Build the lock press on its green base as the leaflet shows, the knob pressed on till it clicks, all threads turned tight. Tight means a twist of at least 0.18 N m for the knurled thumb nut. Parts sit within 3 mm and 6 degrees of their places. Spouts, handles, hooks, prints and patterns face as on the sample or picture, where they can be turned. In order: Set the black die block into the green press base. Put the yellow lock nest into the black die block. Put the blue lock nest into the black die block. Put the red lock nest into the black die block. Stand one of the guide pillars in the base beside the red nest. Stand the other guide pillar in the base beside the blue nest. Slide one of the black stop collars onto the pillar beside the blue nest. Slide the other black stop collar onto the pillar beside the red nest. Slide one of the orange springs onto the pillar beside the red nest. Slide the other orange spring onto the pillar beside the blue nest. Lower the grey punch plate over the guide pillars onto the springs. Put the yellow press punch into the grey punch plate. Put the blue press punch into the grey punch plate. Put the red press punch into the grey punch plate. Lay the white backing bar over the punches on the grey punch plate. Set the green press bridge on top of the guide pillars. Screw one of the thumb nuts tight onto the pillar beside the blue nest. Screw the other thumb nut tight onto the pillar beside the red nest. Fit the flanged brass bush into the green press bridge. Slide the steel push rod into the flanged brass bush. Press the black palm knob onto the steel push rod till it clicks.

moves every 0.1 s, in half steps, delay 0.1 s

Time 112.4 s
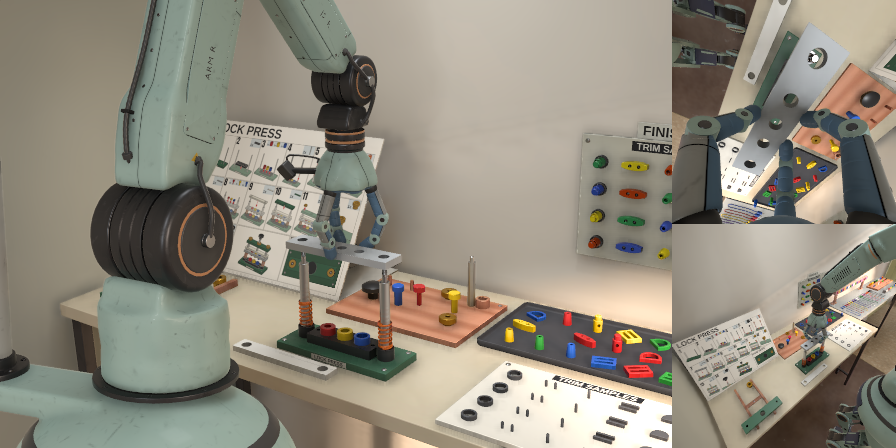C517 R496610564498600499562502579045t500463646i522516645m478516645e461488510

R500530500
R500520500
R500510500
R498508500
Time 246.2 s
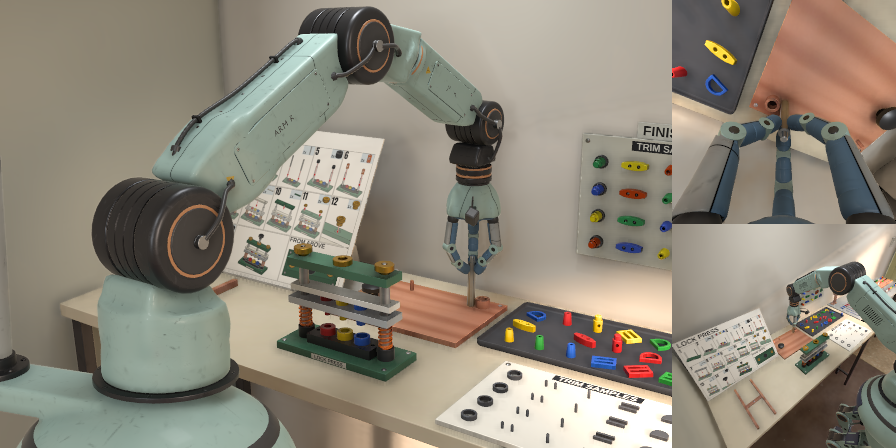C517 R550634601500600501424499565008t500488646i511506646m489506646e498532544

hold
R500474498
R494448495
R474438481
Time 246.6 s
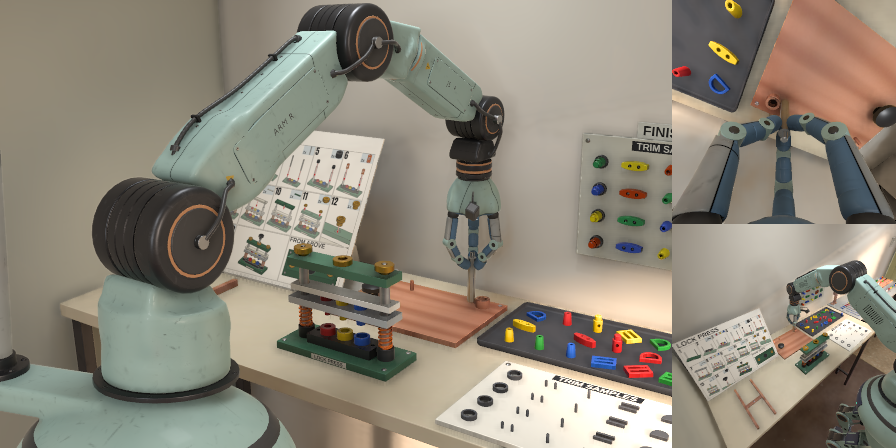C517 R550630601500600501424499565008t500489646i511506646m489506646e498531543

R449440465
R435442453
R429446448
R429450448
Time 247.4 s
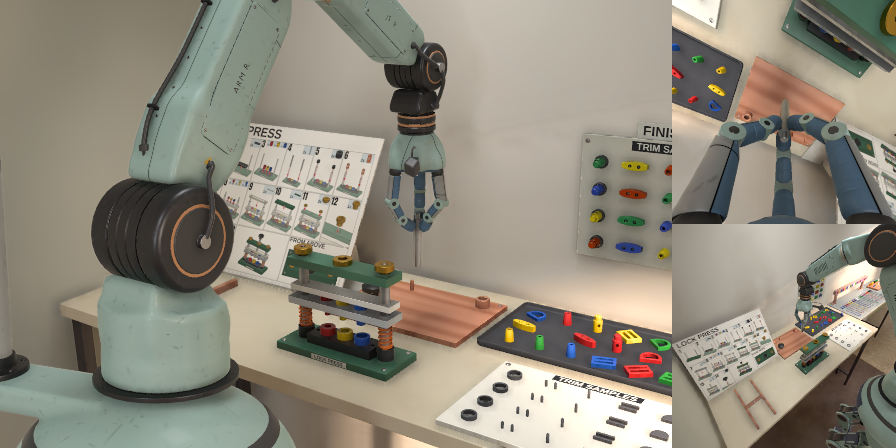C517 R523606582501600502424499565008t500489646i511506646m489506646e477500525

R427448448
R427448448
R429452448
R429456448498500500500
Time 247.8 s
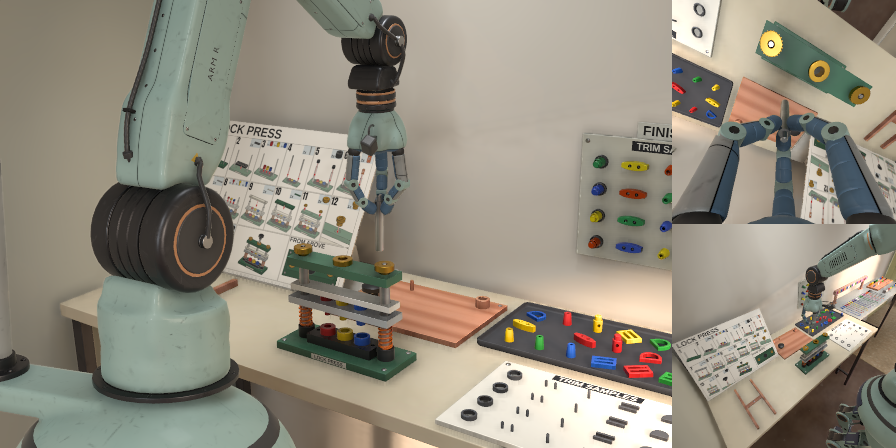C517 R507595571501600502424499565008t500489646i511506646m489506646e464489511

R433464451
R451496467
R476524483
R492524495i486492492m516492490
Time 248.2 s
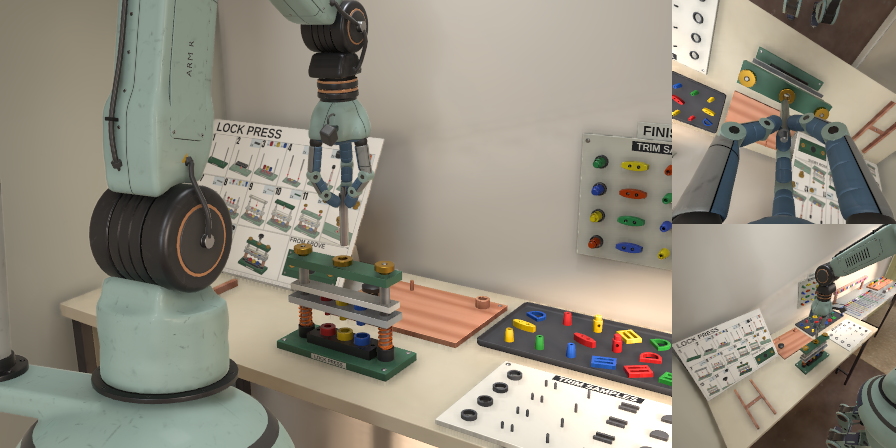C517 R495591562501600502424500565008t500489646i511506646m489506646e454484498

hold
R500500500
R500500500
hold
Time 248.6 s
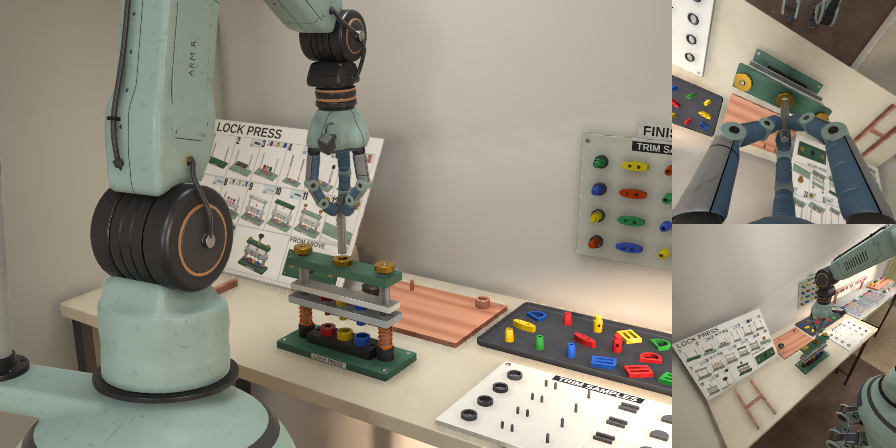C517 R494593561501600501424500565008t500489646i511506646m489506646e454484499

hold
hold
R502500502
hold
hold
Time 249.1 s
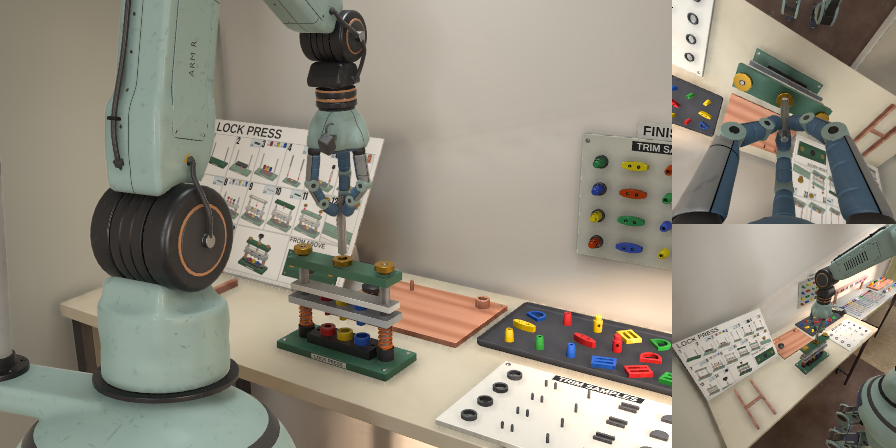C517 R495594562501600501424500565008t500489646i511506646m489506646e454484499

hold
R498502500
R498506500498500502500
R500508500
R502508502
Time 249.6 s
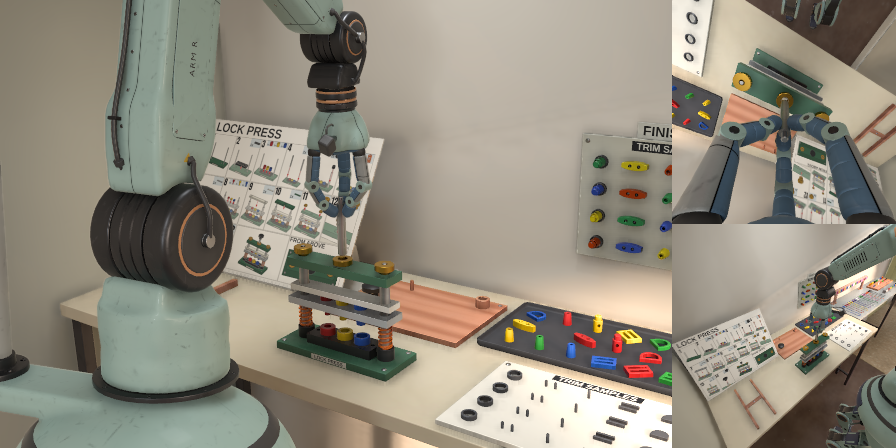C517 R494594562500600500424500565008t500489646i511506646m489506646e454484500

R500508500
R498508500
R500506500
R500502500i485493491m516492490
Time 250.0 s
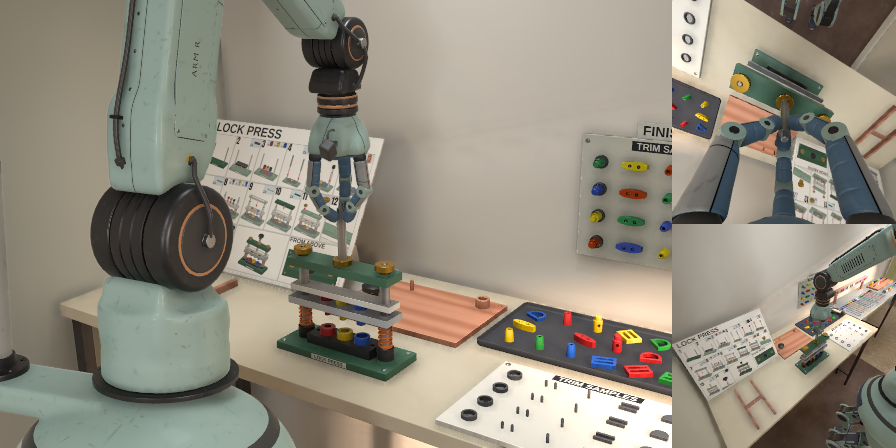C517 R494596562500600500424500565008t500489646i511506646m489506646e455484501

hold
hold
hold
R500510500
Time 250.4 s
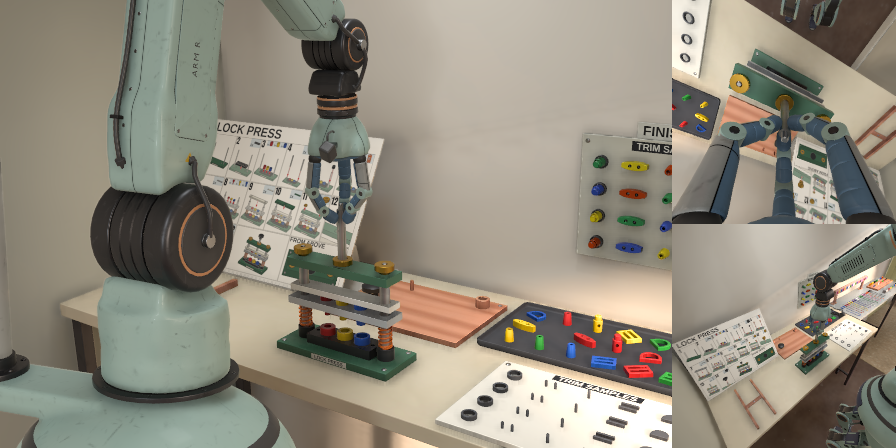C517 R494597562500600500424500565008t500489646i511507646m489506646e455485501

R500520500
R500532500
R500540500
R500540500
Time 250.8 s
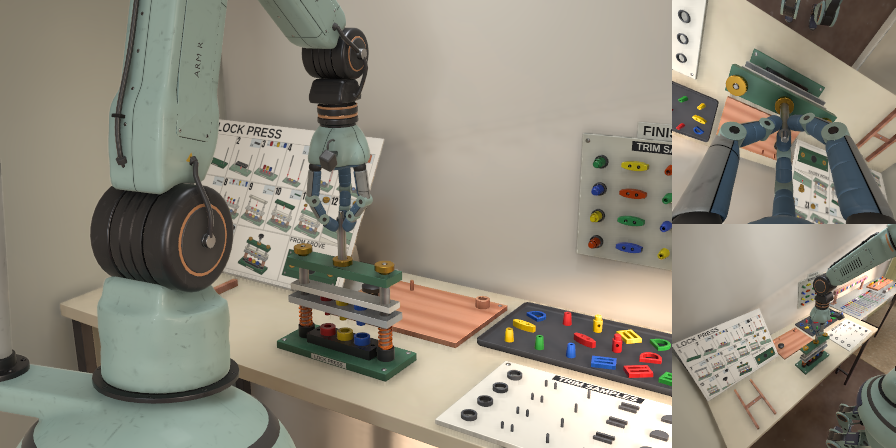C517 R494601562500600500424500565008t500489646i511507646m489506646e457485504

R500534500
R500524500
R500516500
hold
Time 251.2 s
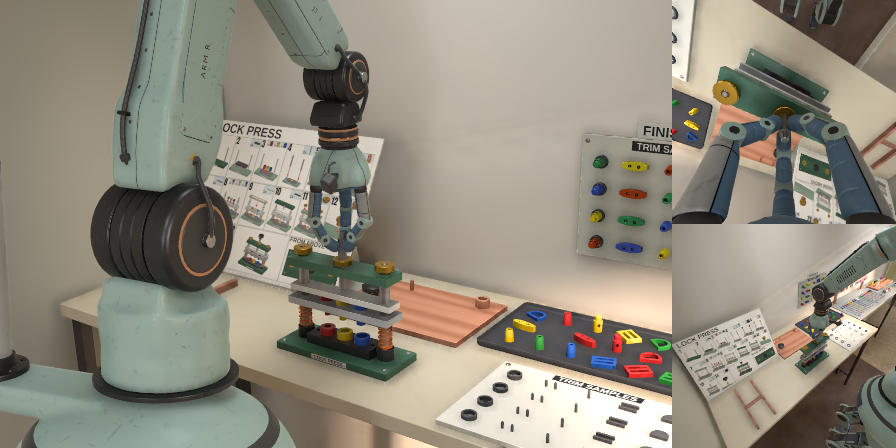C517 R494608562500600500424500565008t500489646i511507646m489506646e459487508

hold
R500500500
hold
Rt500508496i489494494m513494493
R500500500500498500500t500503499i496498498m504498498
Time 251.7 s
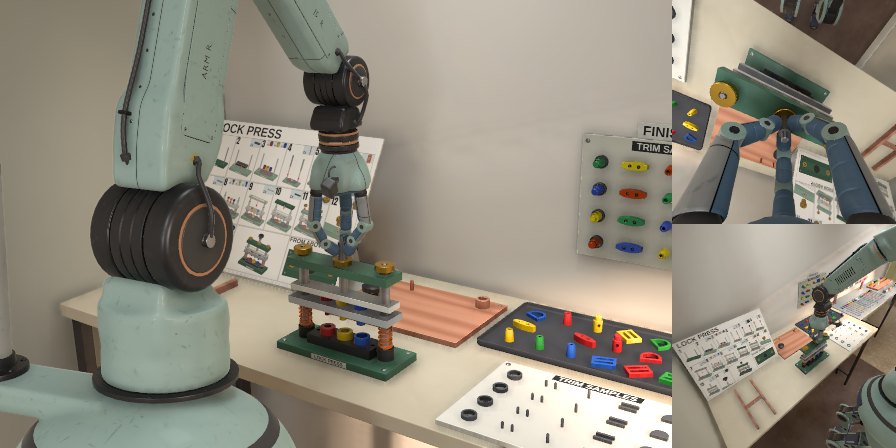C517 R495609562500600500424500565008t500489646i511507646m489506646e460487508

R500500500500494500500t500499500i501501500m499501500
R500498500t500497500i503502500m497502500
R500490502500498500500t500495500i504502500m496502500
R500468504t500482500i515508500m485509500
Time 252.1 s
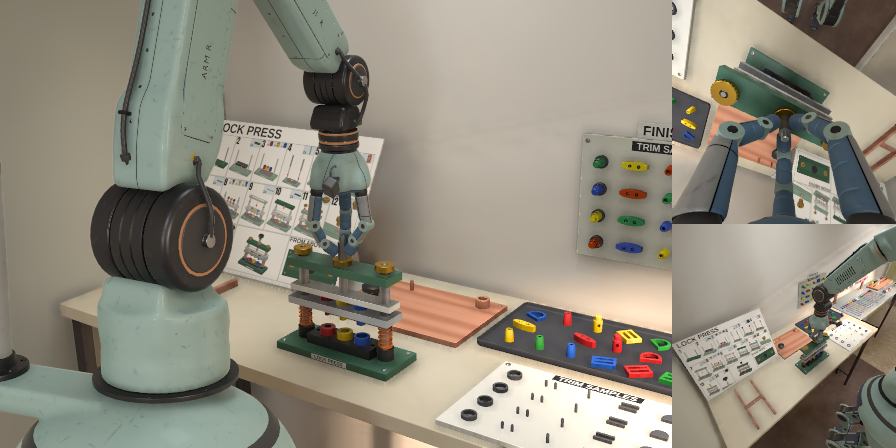C517 R495609562500600500422500563013t500486646i513508646m487507646e460487508

R503452510t500483500
R510474541
R518512574500502500500
R523546593
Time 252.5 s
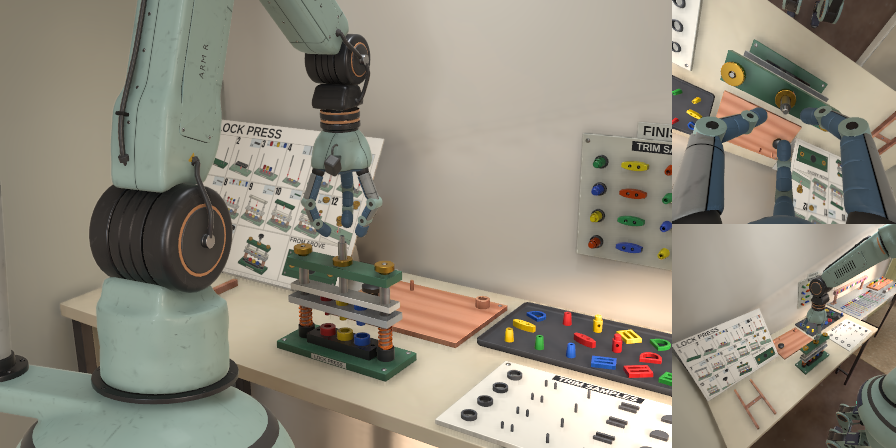C517 R496603568500600500422500563045t500469646i526515646m474515646e459487507

R525562591
R523566587502502500500
R521568587
R521568589502502500500
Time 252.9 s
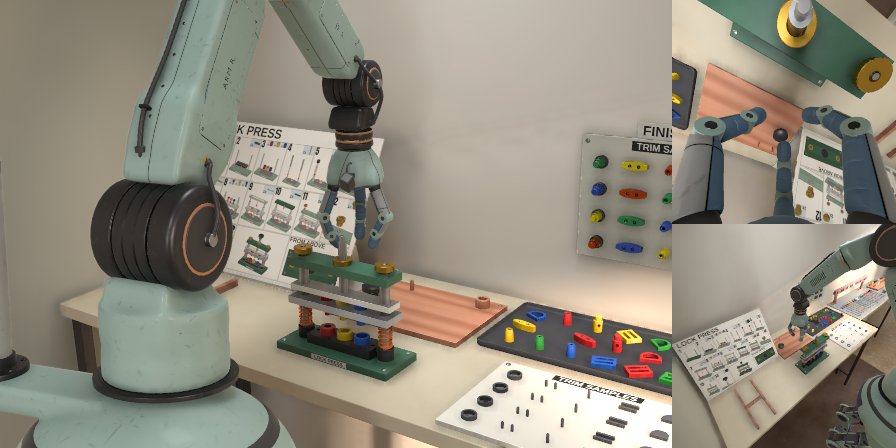C517 R501616587500600500423500564047t500469646i527516646m473516646e468497526

R521568589
R521568587502502500500
R522566581
R516560562
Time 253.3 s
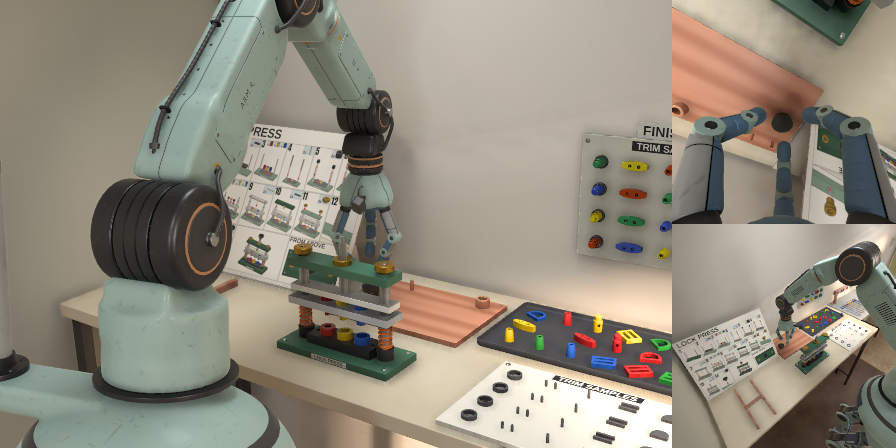C517 R506630606499600499424500565047t500469646i527516646m473516646e475512543

R510550539
R504530517
hold
hold
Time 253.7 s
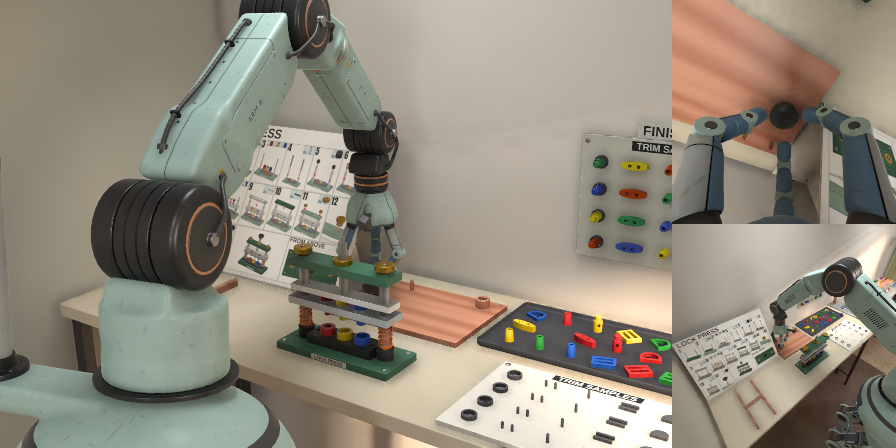C517 R508639613499600500424499565047t500469646i527516646m473516646e478524551

hold
R502514502502502500500
R502526502
R502530500
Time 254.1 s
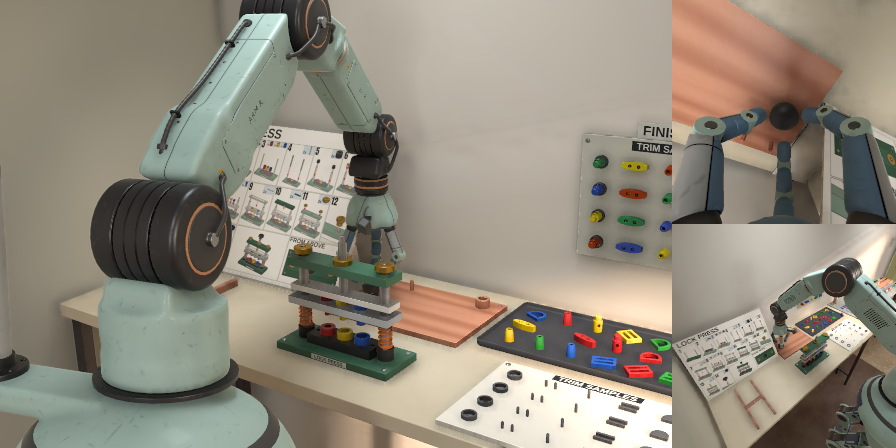C517 R508641614499600501424499565047t500469646i527516646m473516646e478524551

R500524500
R500514500
hold
hold
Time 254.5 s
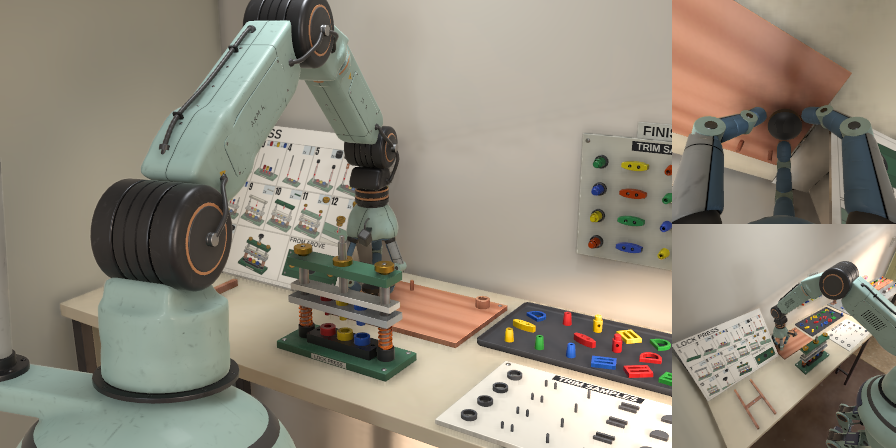C517 R508645614499600501424499565047t500469646i527516646m473516646e479527553

hold
Rt500504500i497498500m504498500
hold
Rt500504500i497498500m504498500
Rt500504500i497498500m504498500
Rt500504500i497498500m504498500
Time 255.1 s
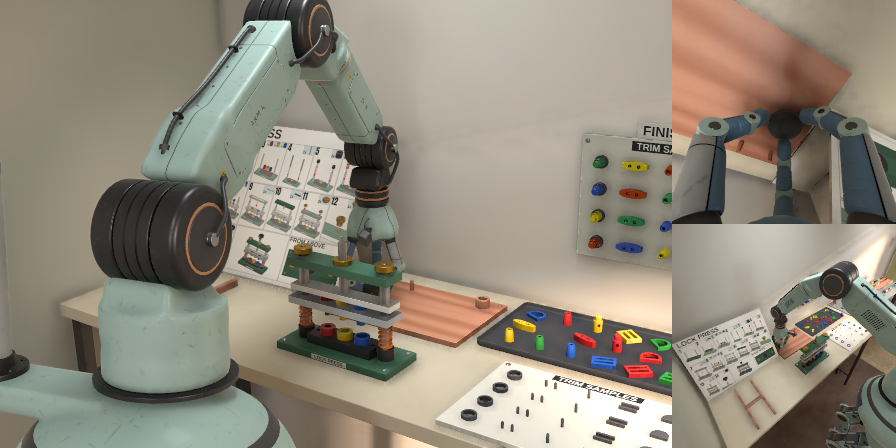C517 R508645614499600501424499565039t500473646i525514646m476514646e479527553

Rt500502500i500501500m500499500
Rt500504499i494497498m506496498
Rt500508496i488493495m512493494
Rt500512495i483490493m517490492
Ri484491493
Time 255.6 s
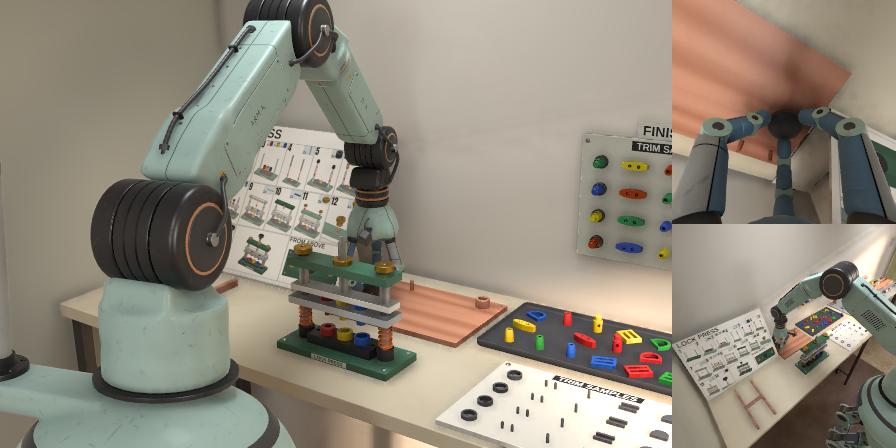C517 R508645614499600501424499565036t500475646i523513646m478513646e479527553

hold
hold
R500474500m516492493
R498446496
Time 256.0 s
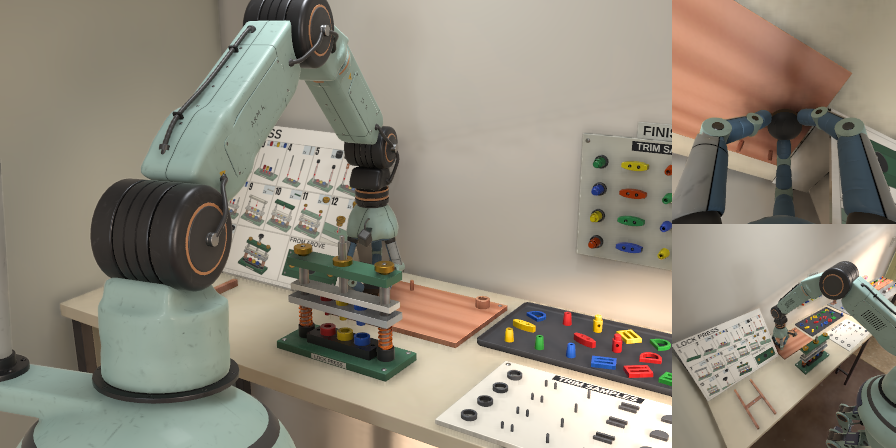C517 R508645613499600501424499565035t500475646i523513646m478512646e479527553

R496424481
R492414465
R486416444
R481428428
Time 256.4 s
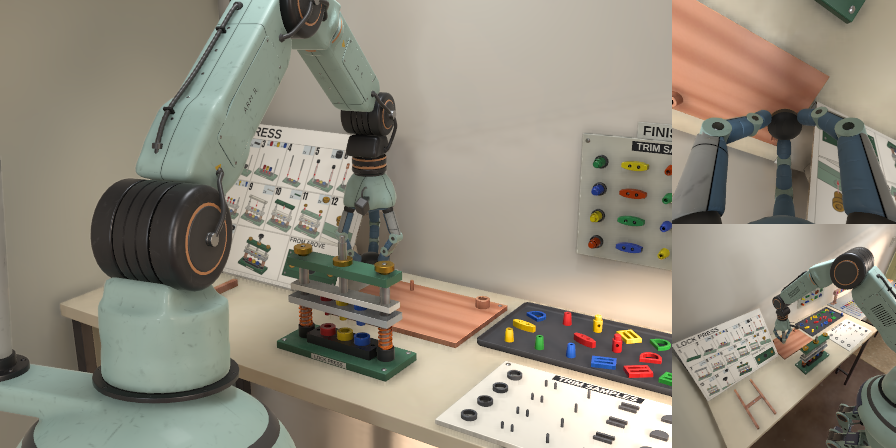C517 R507628608499600502424499565035t500475646i523513646m478513646e476516546

R480436422
R480436418
R480438420
R480438420498500502500
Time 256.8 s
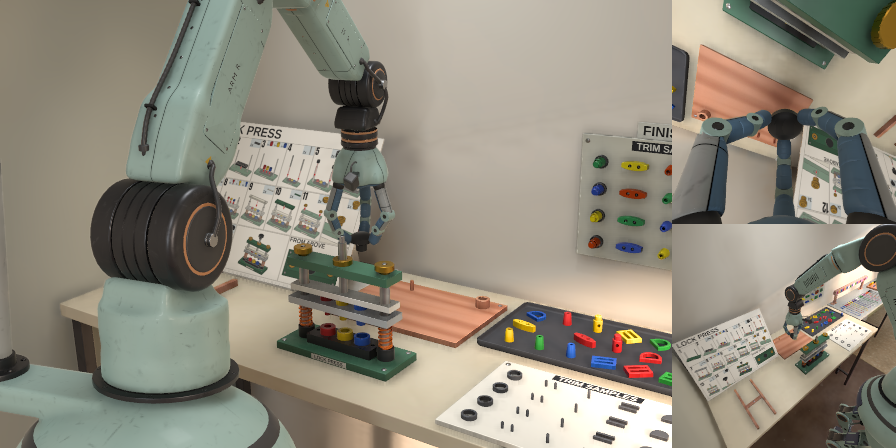C517 R502614591500600502424498565035t500475646i523513646m478513646e470500530

R480438418
R480438418
R478436417
R482444424
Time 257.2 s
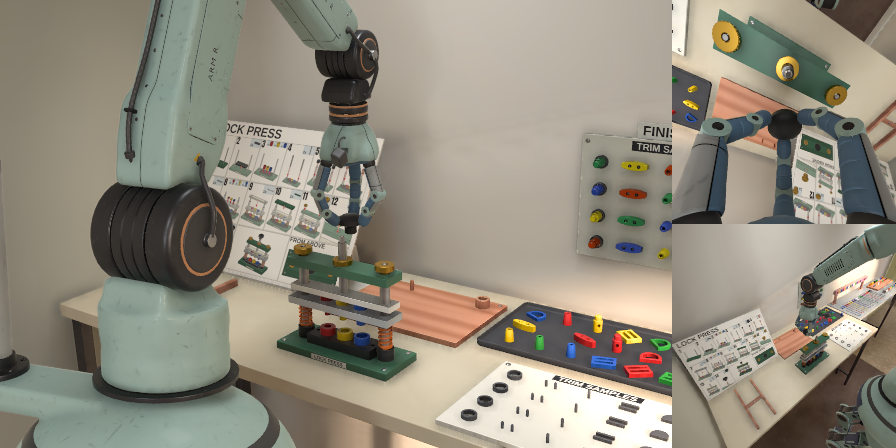C517 R498600573499600502424498565035t500475646i523513646m478513646e462489513

R486468442
R492494463
R496504481
hold
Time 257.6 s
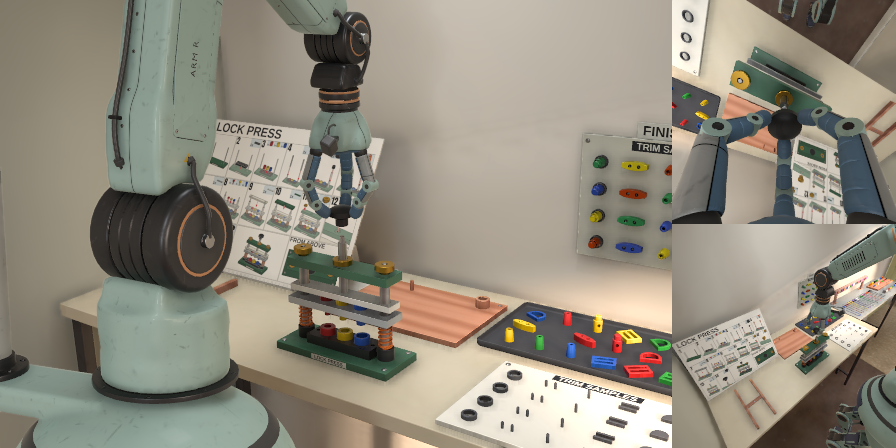C517 R495594562499600501424498565035t500475646i523513646m478513646e455484501

hold
hold
R502512500
R502520500498498502500
R502518500
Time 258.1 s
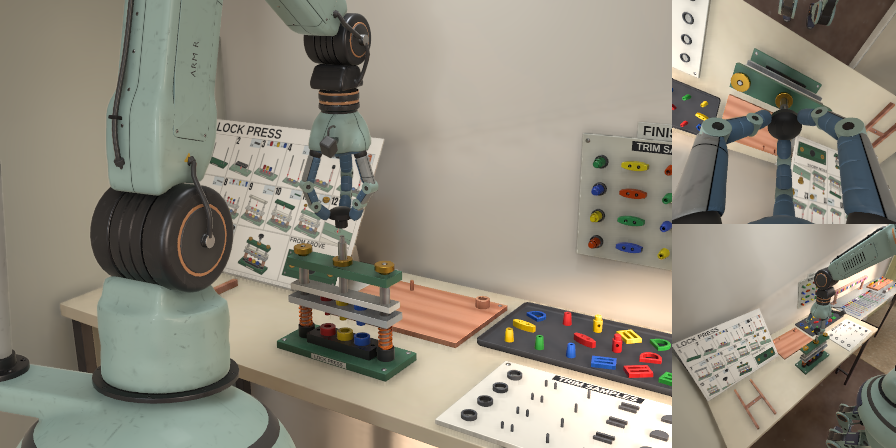C517 R495595562499600501424498565035t500475646i523513646m478513646e455484501

R500512500500500500500
R498510498
R500508498
R500506500
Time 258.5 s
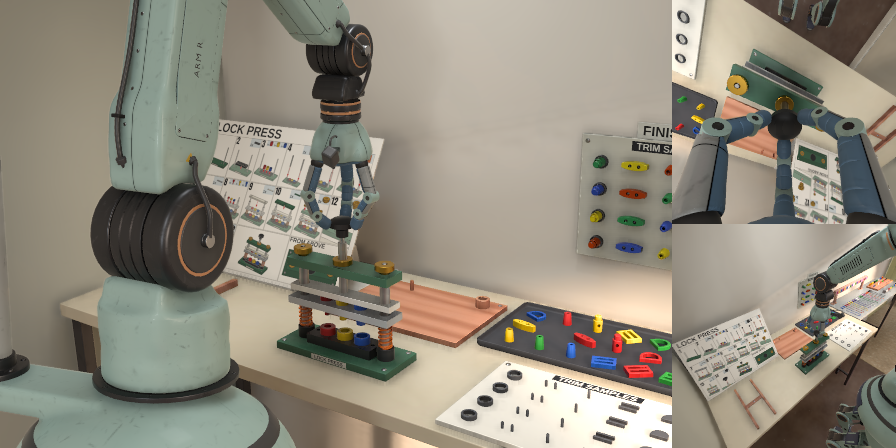C517 R495599562498600500424498565035t500475646i523513646m478513646e456485503

hold
hold
hold
hold
R500504500t500515493i480490490m519489490
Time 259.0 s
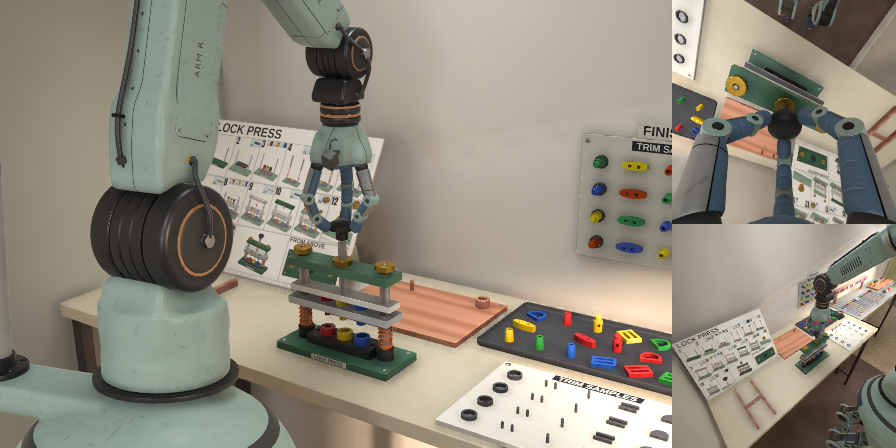C517 R495599562498600500424498565035t500475646i523513646m478513646e457485503

R500510500t500525487i468483480m531483480
R500512500t500530482i462480472m537479472
R502510502t500530483i462479472
R500512500m537479472
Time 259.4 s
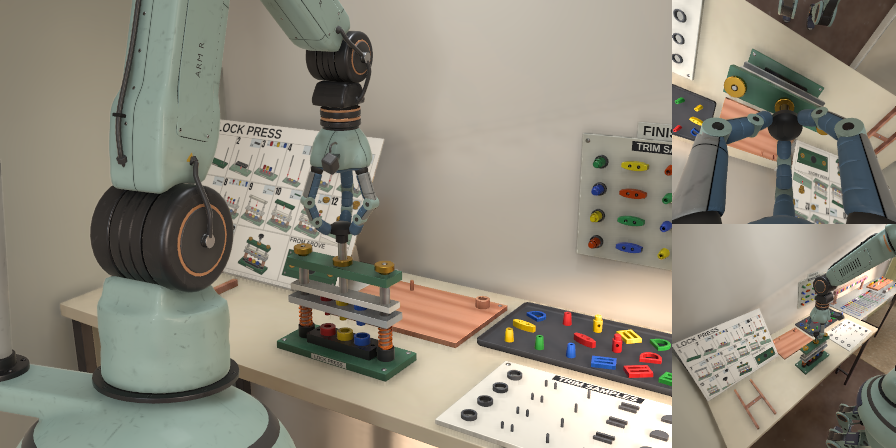C517 R495601562498600500424498565033t500477645i522513645m479513645e457485504

R500518500
R500522500t500528484
R500526500
R500528500t500529484i464479474
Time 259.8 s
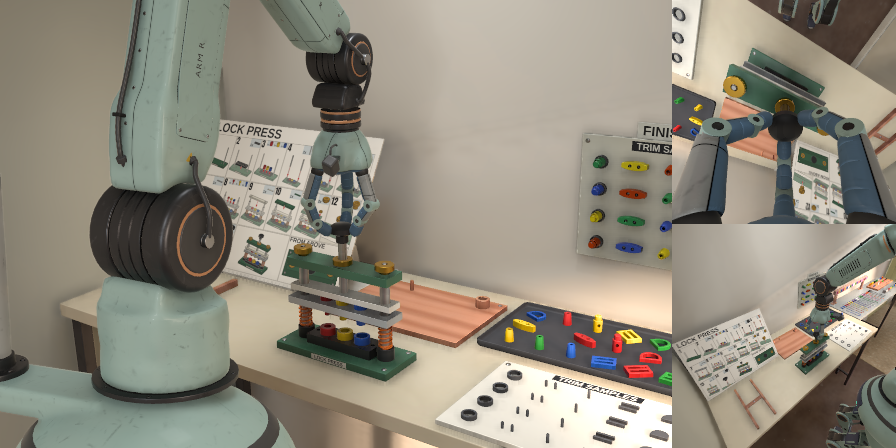C517 R495601562499600501424498565033t500477644i522513645m479513645e457485504

R500530500
R500532500
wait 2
R498516500t500524488i468481481m532481479
R498502500t500520491i472484485m528483484
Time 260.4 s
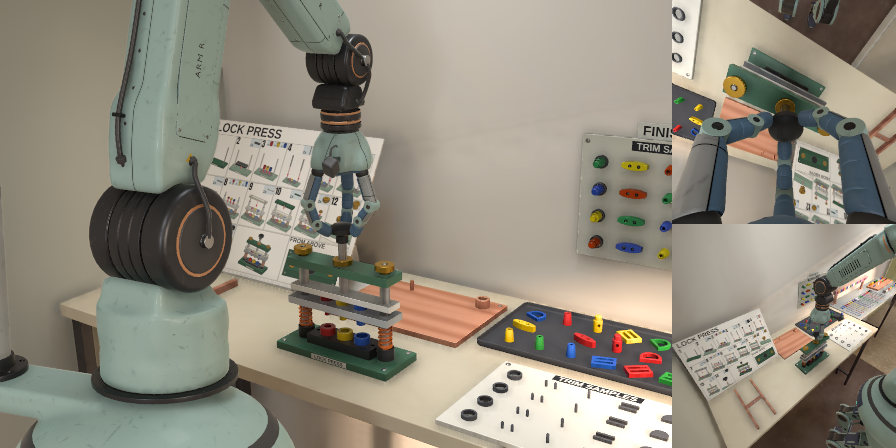C517 R495602562499600501424498565033t500478644i522513644m479513645e458486504

R500488500t500518492i475485487m525485486
R500476500t500517493i476487488m523486487
R500466500t500516493i478488489m522487488
R500468500t500515493i479489490m521488489
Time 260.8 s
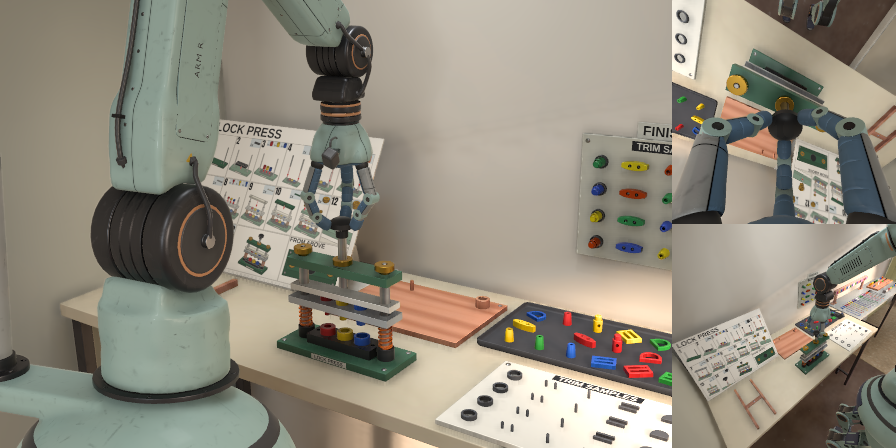C517 R495598562498600500424498565034t500476645i523513645m479513645e456485503

R500482500t500515494i480489491m520489490
R500494500t500514494i480490491m519489490
Ri481490491m518489491
hold
Ri481490492
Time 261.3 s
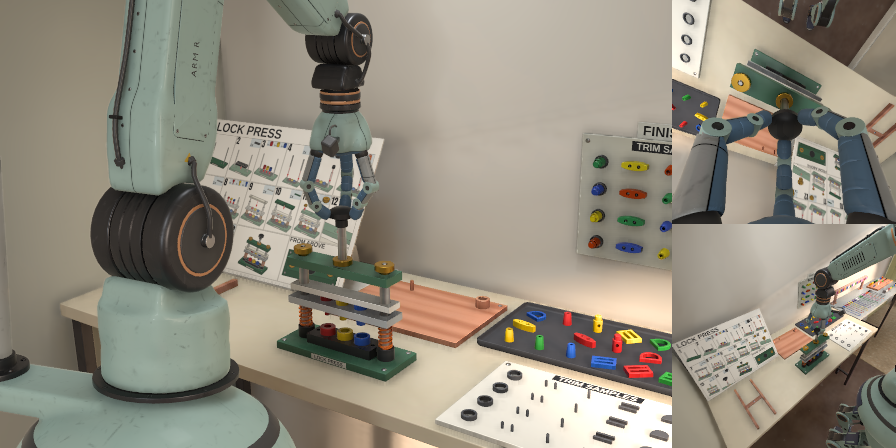C517 R495595562498600500424498565034t500476645i523513645m479513646e455484501

R500510500
R500520498t500513495
R500524500m517490492
R500524500
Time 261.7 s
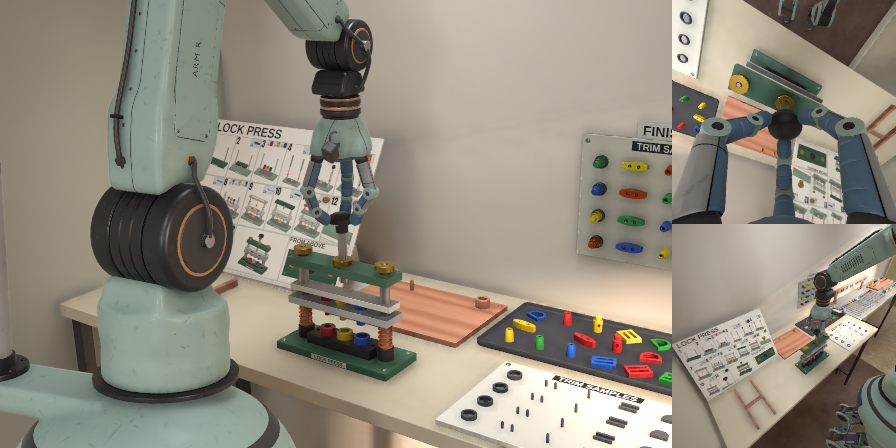C517 R495597562498600500424498565034t500476645i523513646m479512646e456485502

R500520500
R500510500
R500504500
hold
